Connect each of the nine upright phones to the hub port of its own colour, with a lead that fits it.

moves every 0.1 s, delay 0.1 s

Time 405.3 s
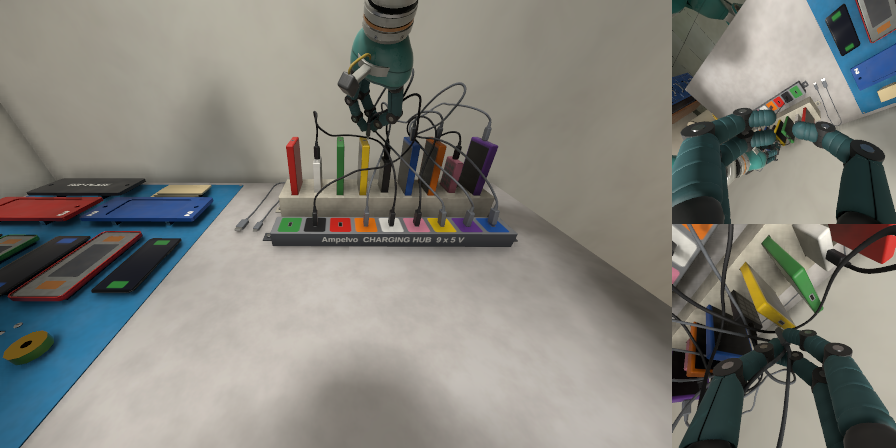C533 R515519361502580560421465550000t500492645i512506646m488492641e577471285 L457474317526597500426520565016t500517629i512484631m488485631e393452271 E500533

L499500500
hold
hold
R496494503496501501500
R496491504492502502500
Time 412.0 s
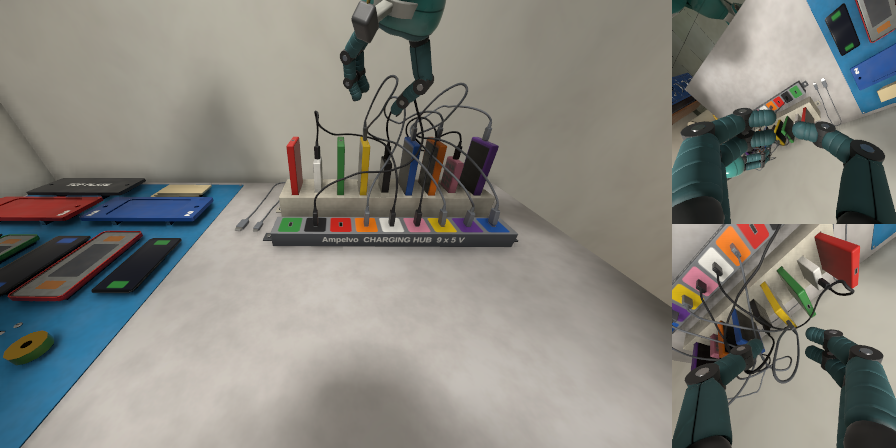C533 R516507344496582556416466542047t500468645i512532647m488532646e588465282 L456475317526597500426520565016t500517629i512484631m488485631e393452271 E500533

R518500445510479479500
R525495454509480479500e525482485
R526491467507484482500e523480485
R522490481505489487500
R514494492503494492500
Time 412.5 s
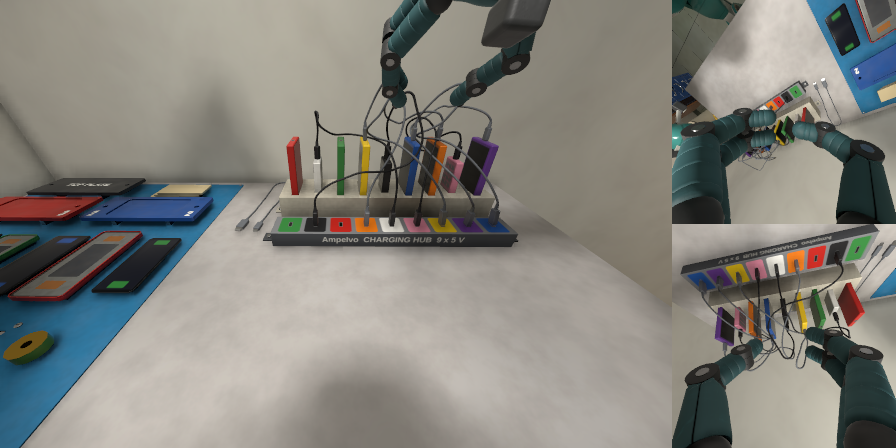C533 R527503317500572570400496504047t500468645i512532647m488532646e603456273 L456474317526597500426520565016t500517629i512484631m488485631e393453271 E500533

hold
hold
R499500501499500500500
hold
R500500500
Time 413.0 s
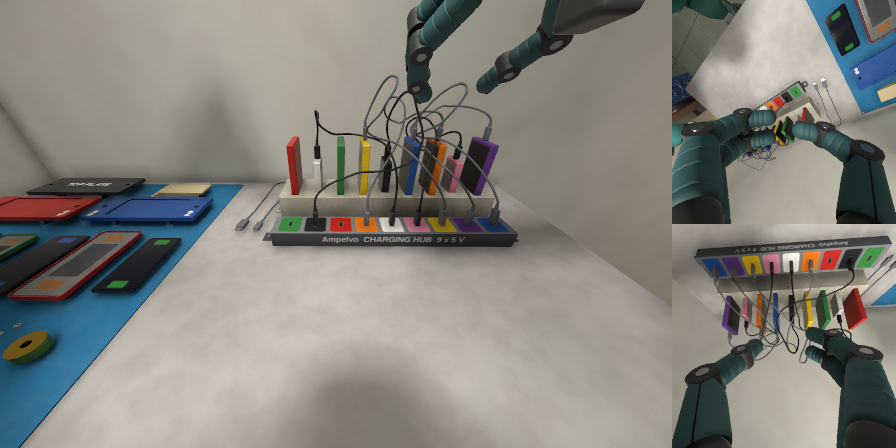C533 R530502316501571571400501501047t500468645i512532647m488532646e604455273 L456475317526597500426520565016t500517629i512484631m488485631e393452271 E500533

hold
hold
R499500500500499500500
R491500497500497500500
R481501493500494500500
R465502488501489501500
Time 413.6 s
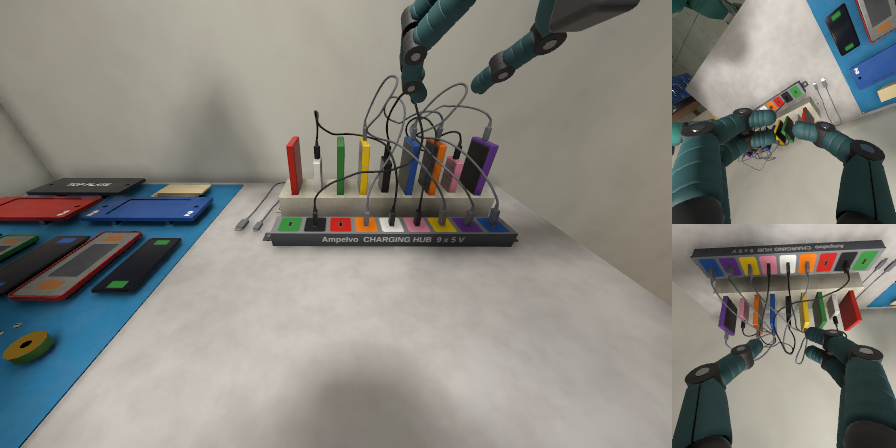C533 R527502316499571571400500498047t500468645i512532647m488532646e603455273 L456474317526597500426520565016t500517629i512484631m488485631e393452271 E500533

R452502484501485501500
R444503481501483501500
R440503481501482501500e460503518
R439503480502482501500e459503516
R440503480503482501500e459505513
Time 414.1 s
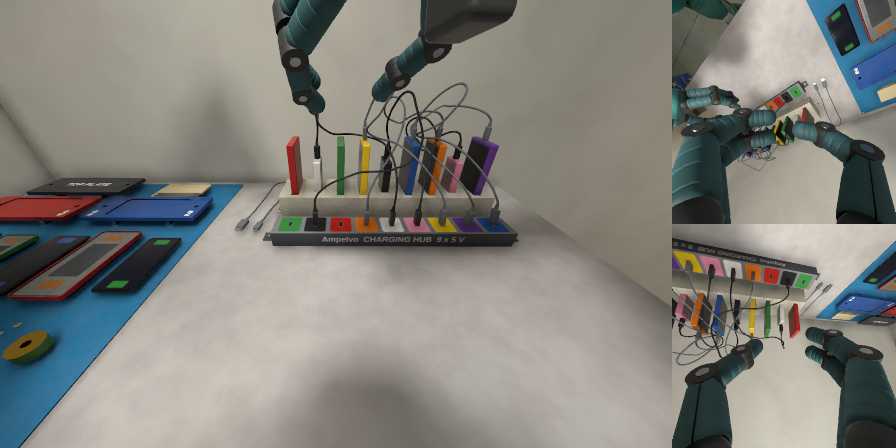C533 R499503307477569569405499469047t500468645i512532647m488532646e588458282 L456474317526597500426520565016t500517629i512484631m488485631e393452271 E500533

R442503481504482501500e460506510
R447503482504483502500e464506508
R459502486503487502500
R474502491502492501500
R488500496501496500500
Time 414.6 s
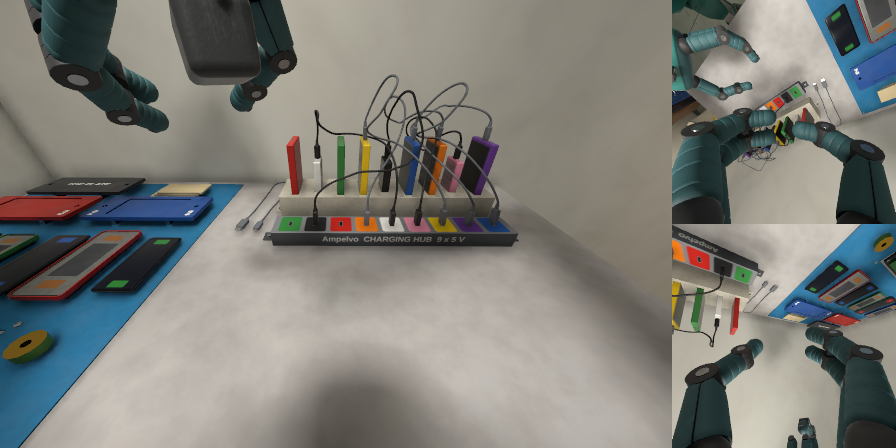C533 R472505297457564564417500444047t500468645i512532647m488532646e568460287 L456474317526597500426520565016t500517629i512484631m488485631e393452271 E500533

hold
R500500500
hold
B500500499
B504496491
R500500500 B510489475
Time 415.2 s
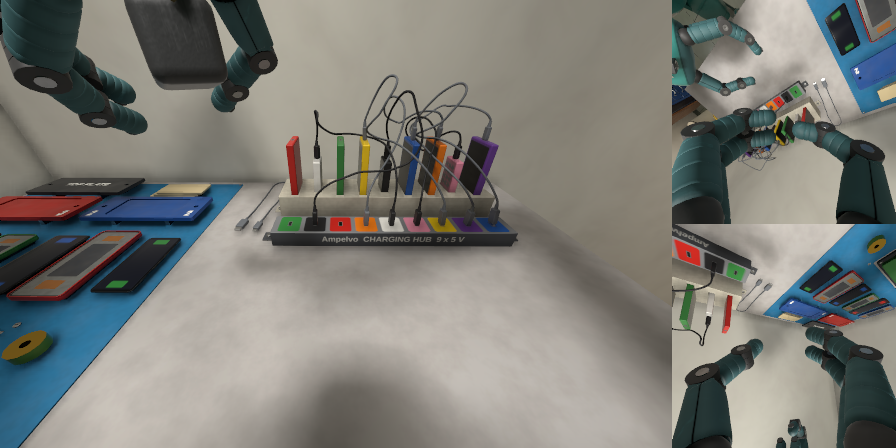C533 R470505297456564563418501442047t500468645i512532647m488532646e565460287 L456474317526597500426520565016t500517629i512484631m488485631e393452271 E500533

B517481458
B522475444
B525471436
B526470433
B524471435
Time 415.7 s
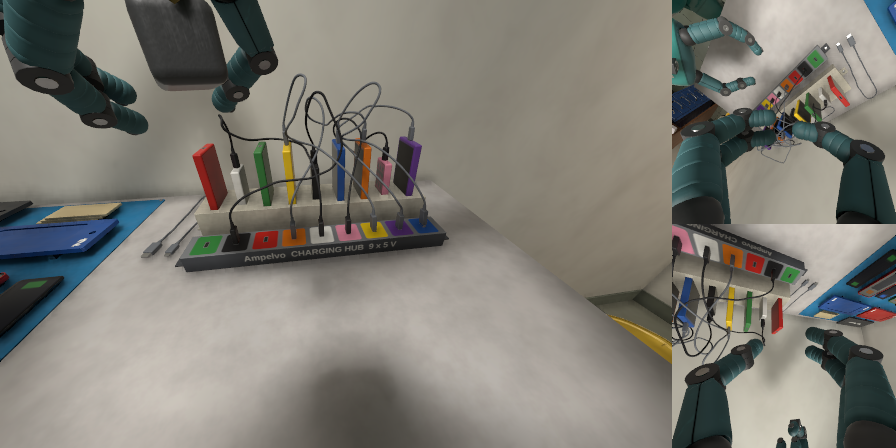C533 R470505297456564563418501442047t500468645i512532647m488532646e561460287 L457474317526597500426520565016t500517629i512484631m488485631e389452267 E500533

B521475443
B517481455
B511488472
R497500498500500500500 B504495489
hold
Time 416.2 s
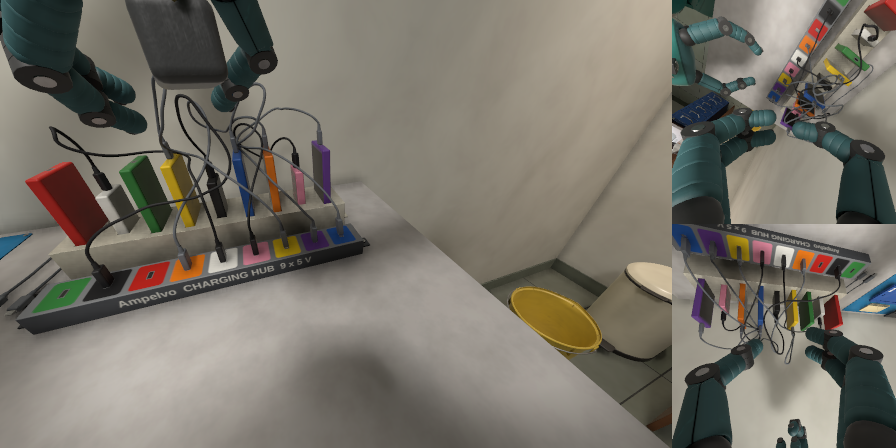C533 R470505297456564563418500442047t500468645i512532647m488532646e564460287 L457474317526597500426520565016t500517629i512484631m488485631e392452270 E500533

R498499498
hold
hold
hold
hold
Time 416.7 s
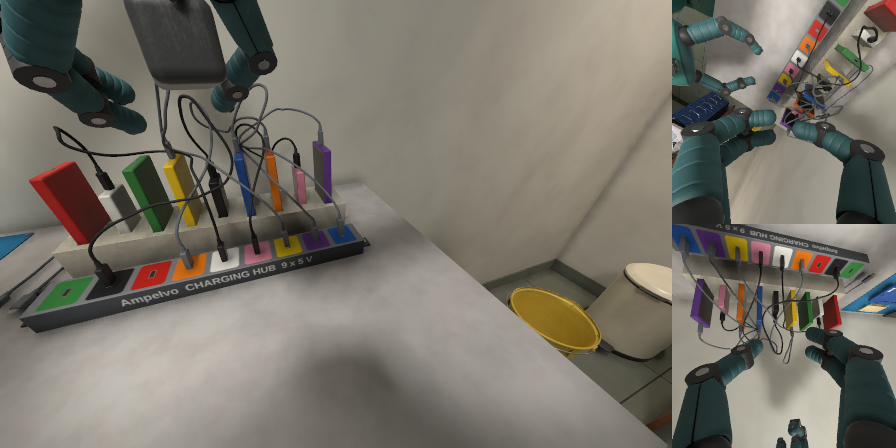C533 R470505297456564563418500442047t500468645i512532647m488532646e565460287 L456474317526597500426520565016t500517629i512484631m488485631e393452271 E500533

hold
hold
hold
R501500501t500504500i500495500m500495500 L495504502500498501500t500495500i500505500m500505500e496496496
R501500501500501500500 L487509504499496501500t500497499i500502499m500502499e492494492
Rt500504500i500495500 L476515508498493502500t500496500i500503500m500503500e488499490
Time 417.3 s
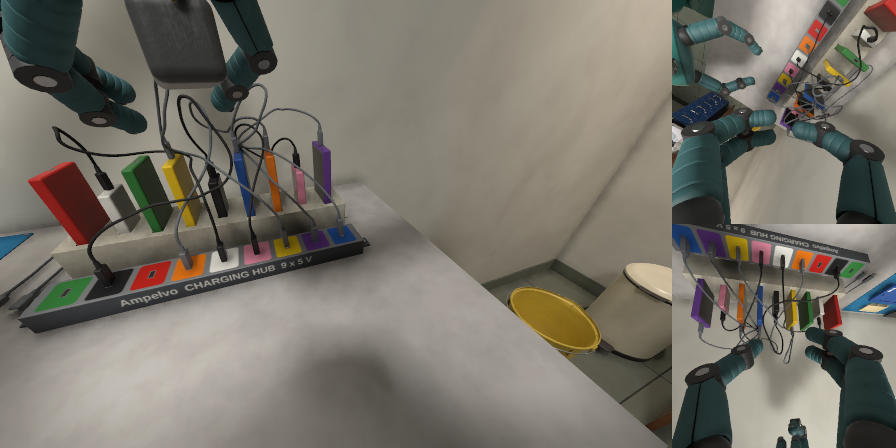C533 R470505297456564563418500442045t500469645i512531647m488531646e565460287 L456475317526597500426520564014t500516629i512485631m488485631e392452270 E500533

Rt500504500i500496500m500496500 L468522512497490503500t500499499i500501499m500501499e487505491
Rt500504499i500497499 L459529515497487504500t500497498i500503498m500503498
Rt500515496i500488497m500488497 L454531516497486504500t500501500i500501500m500501500
Rt500504499i500497499m500497499 L451532517497485505500t500498500i500502500m500502500
Rt500511497i500490498m500491498 L451535517497484505500t500500502i500500502m500500502
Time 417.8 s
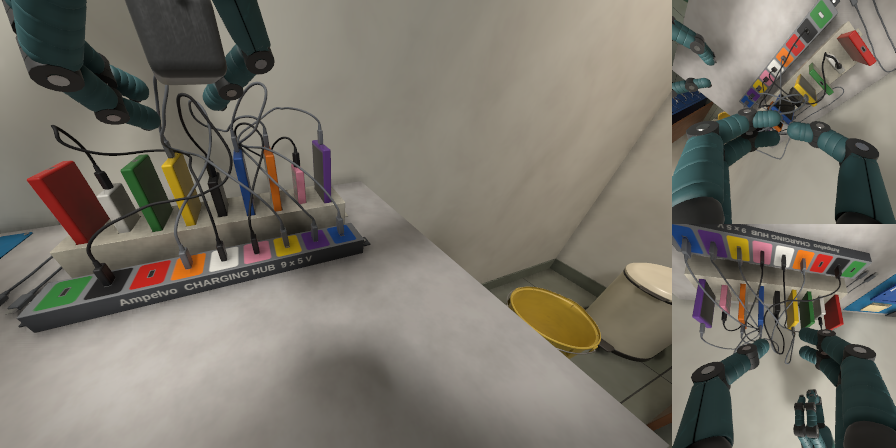C533 R470504297456564563418500443028t500478644i512522645m488523646e565460287 L438487323520598500414518547006t500512628i512489629m488489629e385454265 E500533

Rt500493503i500505502m500504502 L452535517498484505500t500498500i500501500m500501500
L452536517498485505500t500501501i500500501m500499501
L453537516498485505500t500500501m500500501
L455539515498484505500m500500501e499510499
Rt500499500 L459542515499484505500
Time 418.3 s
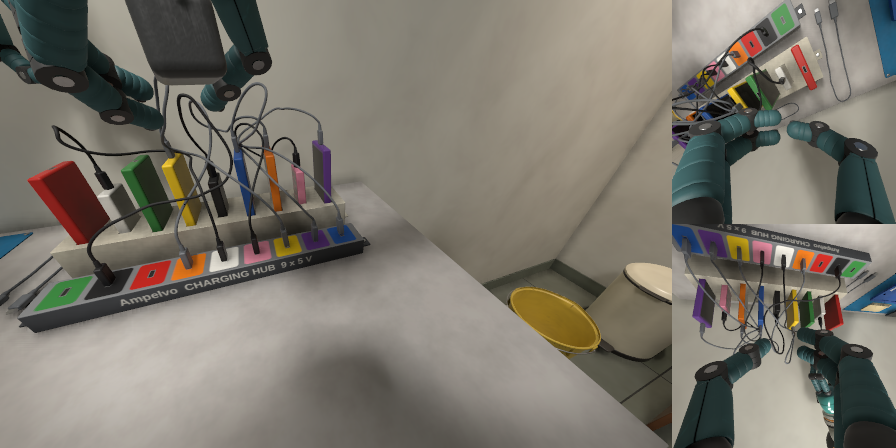C533 R470504297456564563418500443030t500476646i512523647m488523647e565460287 L412506333512599499403512520006t500512629i512489631m488489631e381461263 E500533

L462545514500485505500
L468551511499485505500
L474553509499485505500
L483556506500487504500
L489558504501490503500
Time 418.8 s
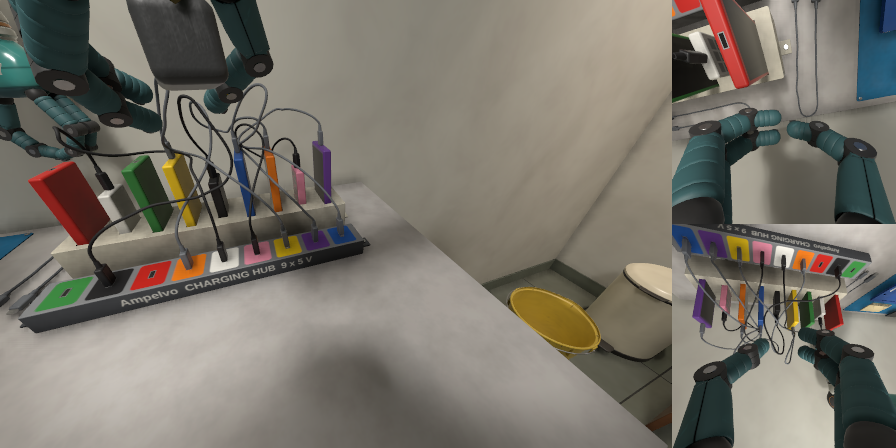C533 R470505297456564563418500443031t500475646i512524647m488523647e565461287 L393532339504600499400503491005t500512630i512489631m488489631e384471265 E500533

L494554502501494502500
L497546501500497502500
L499533501
L500521500
L500510500
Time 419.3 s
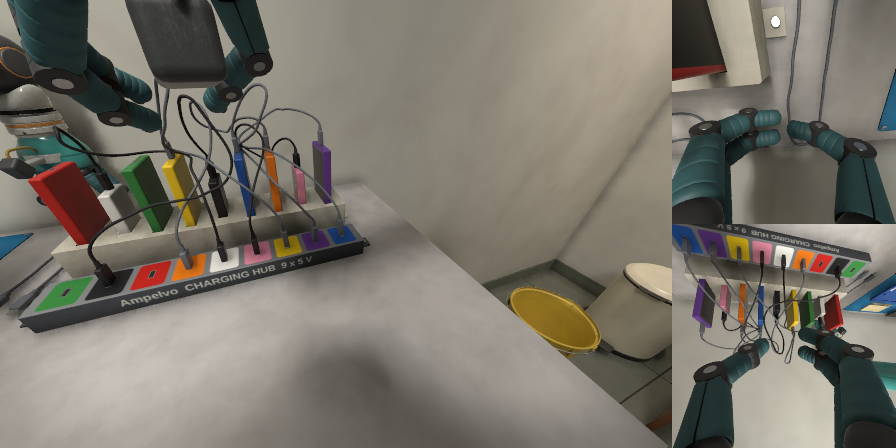C533 R470505297456564563418500443031t500475646i512524647m488523647e565460287 L389558340500600499402500481005t500512630i512489631m488489631e389484267 E500533

hold
hold
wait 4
L500500501500499500500
L498502502500498500500
L497503504500498499500
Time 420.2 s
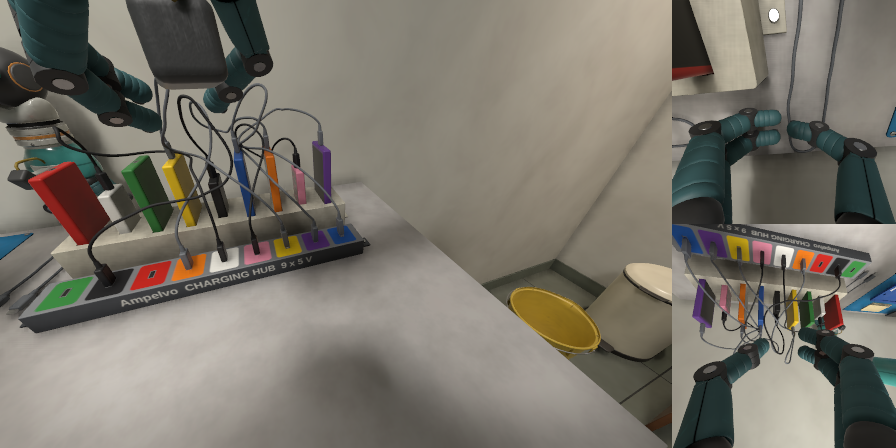C533 R470505297456564563418500443031t500475646i512524647m488523647e565461287 L389560341500600500402500480005t500512630i512489631m488489631e389485268 E500533

L497503504501498499500
L498502504501497500500
L498504502
L499505501
L500506500
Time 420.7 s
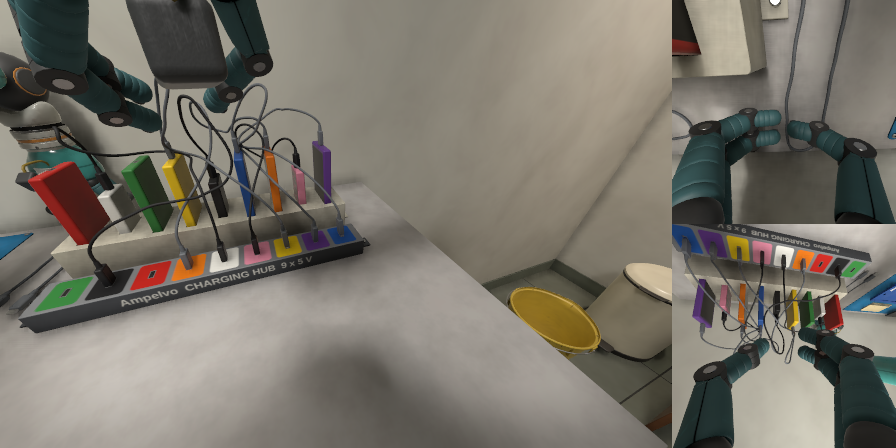C533 R470505297456564563418500443031t500475646i512524647m488523647e565460287 L388562342500600501403501476005t500512630i512489631m488489631e392486269 E500533

L500506500
L500506500
L500506500
L500506500
L500506500
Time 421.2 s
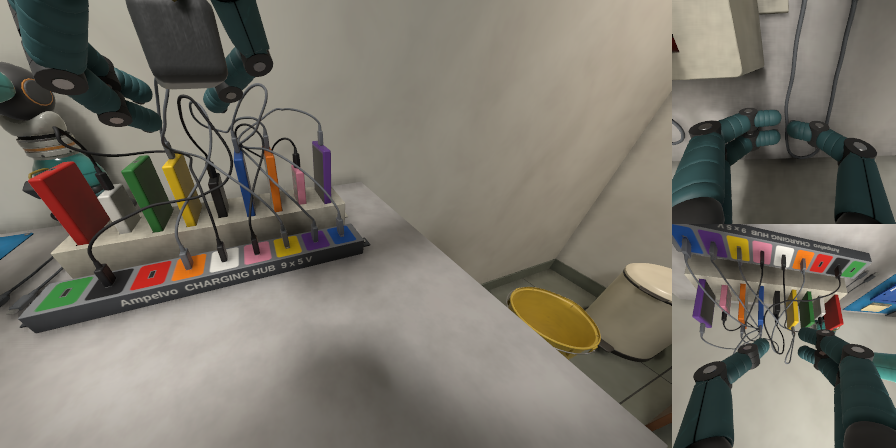C533 R470505297456564563418500443031t500475646i512524647m488523647e565460287 L388565342500600501403500476005t500512630i512489631m488489631e393488270 E500533

L500506500
L500500500m500500499
Lt500501500
hold
hold
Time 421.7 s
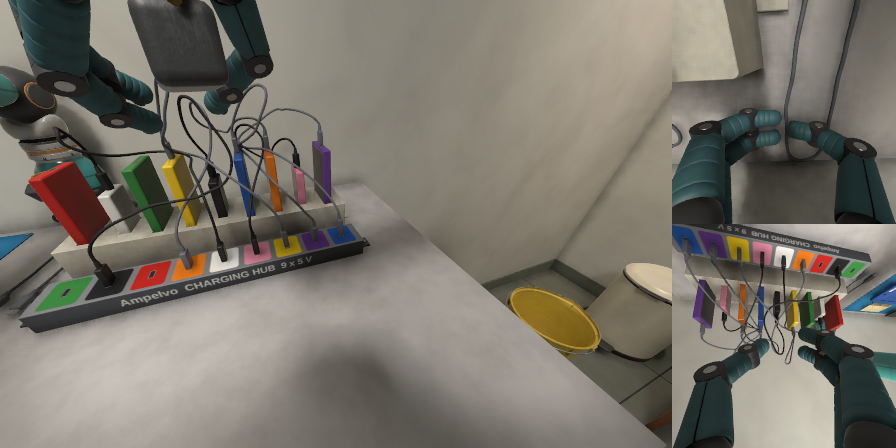C533 R470505297456564563418500443031t500475646i512524647m488523647e565461287 L388566342500600500403500476005t500511629i512490631m488490630e393488270 E500533

hold
hold
Lt500495500i500505500m500504501
L500501499
L500502499t500495500i500505500m500505500
Lt500496500i500505500m500505500
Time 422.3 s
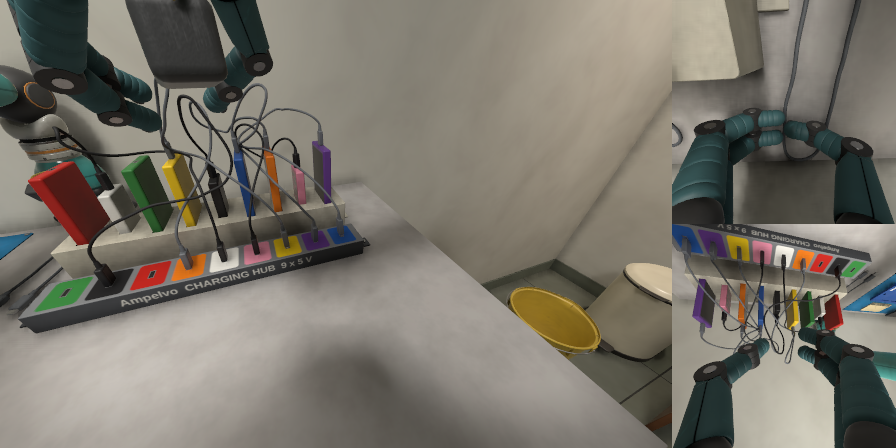C533 R470505297456564563418500443031t500475646i512524647m488523647e565460287 L388566342500600501403501476000t500508629i512493631m488492631e393488270 E500533

Lt500496500i500505500m500505500
Lt500498500i500505500m500506500
Lt500498498i500502498m500503498
Lt500494496i500505497m500505496
L499502500t500491494i500507495m500507495
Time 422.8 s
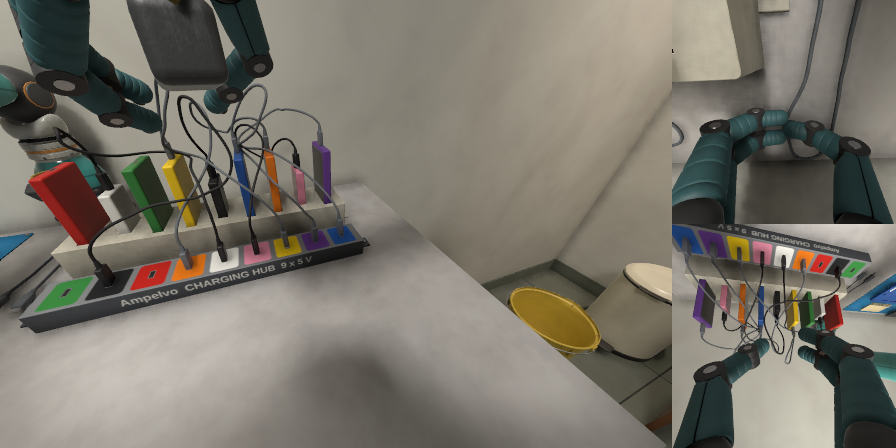C533 R470505297456564563418500443031t500475646i512524647m488523647e565461287 L388566342500600501403501476000t500507630i512496631m488496632e393488270 E500533

hold
hold
hold
hold
hold
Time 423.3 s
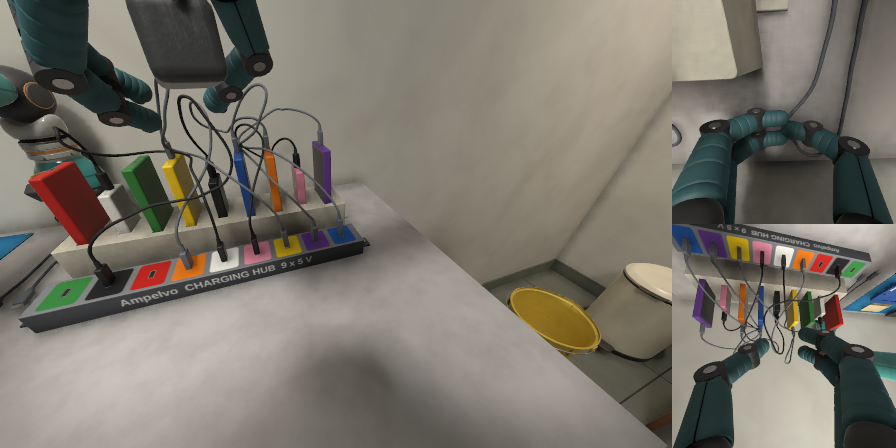C533 R470505297456564563418500443031t500475646i512524647m488523647e565461287 L388566342500600501403500476000t500506630i512496631m488497631e393488270 E500533

hold
hold
hold
hold
L498493498
L495485494
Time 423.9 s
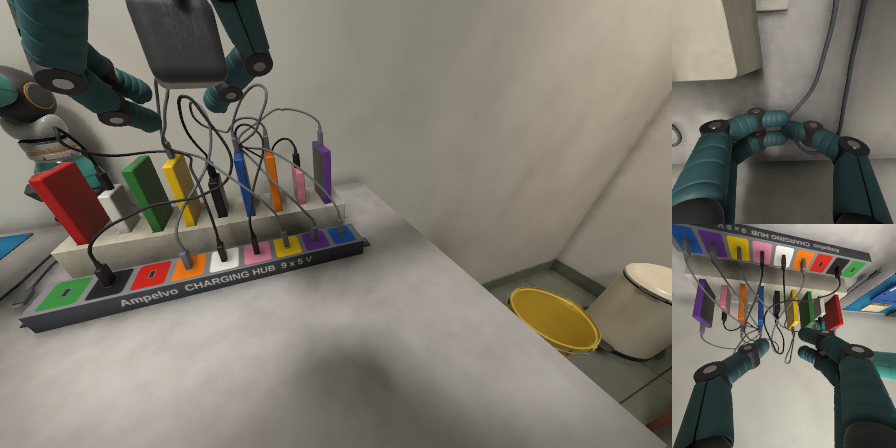C533 R470505297456564563418500443031t500475646i512524647m488523647e565460287 L388566342500600501403500476000t500506630i512496631m488497631e393488270 E500533

L491472489
L489461483
L488451476500499499500
L489446469500497498500
L493446462501494495500
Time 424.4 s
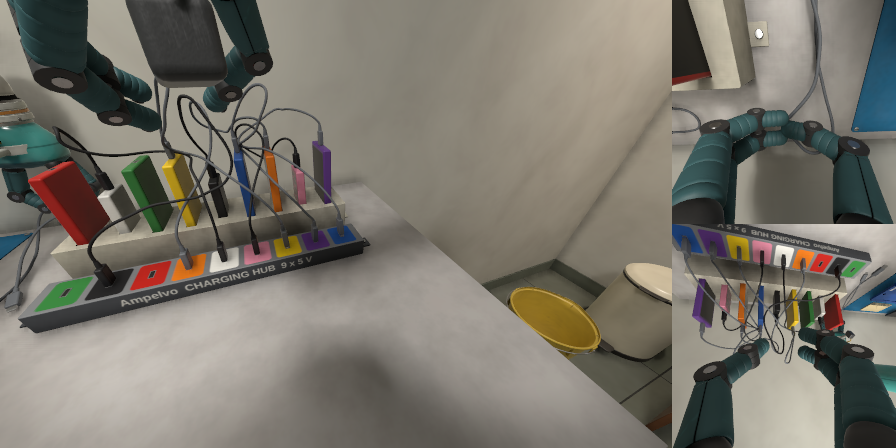C533 R470505297456564563418500443031t500475646i512524647m488523647e565460287 L383549335500600501403501476000t500506630i512496631m488497631e380479260 E500533

L498448457502489491500e467465453
L503451454502484488500e472463448
L507453452502481485500e477463443
L510455451501479482500e484459442
L513457451500479481500
